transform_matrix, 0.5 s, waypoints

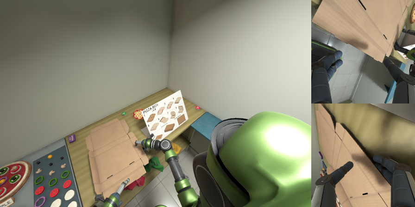R 517 -173 897, 52 36 -77, -55 -55 -63, 46, tips 0 -32 145, 12 31 146, -12 31 147. L 321 26 926, 39 -48 -79, 37 -70 61, 98, tips 0 58 146, 12 -56 147, -12 -57 147. Base. Head -33 41. Camera 100 -44 1699, 63 -41 -66, -54 -84 0
right matrix: 0.649 -0.554 0.522 0.517 -0.756 -0.546 0.360 -0.173 0.086 -0.628 -0.773 0.897; gripper: 0.046; thumb: 0.000 -0.032 0.145; index: 0.012 0.031 0.146; middle: -0.012 0.031 0.147
left matrix: 0.845 0.368 0.389 0.321 0.526 -0.702 -0.479 0.026 0.097 0.609 -0.787 0.926; gripper: 0.098; thumb: 0.000 0.058 0.146; index: 0.012 -0.056 0.147; middle: -0.012 -0.057 0.147
base: 0.000 0.000 0.000
head: -0.571 0.723

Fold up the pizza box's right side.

right matrix: 0.649 -0.555 0.521 0.519 -0.756 -0.546 0.360 -0.174 0.084 -0.628 -0.774 0.897; thumb: 0.000 -0.033 0.145; index: 0.012 0.032 0.146
left matrix: 0.968 0.211 0.133 0.433 0.229 -0.964 -0.138 0.086 0.099 0.164 -0.982 0.931; gripper: 0.100; thumb: 0.000 0.059 0.146; index: 0.012 -0.058 0.147; middle: -0.012 -0.058 0.146
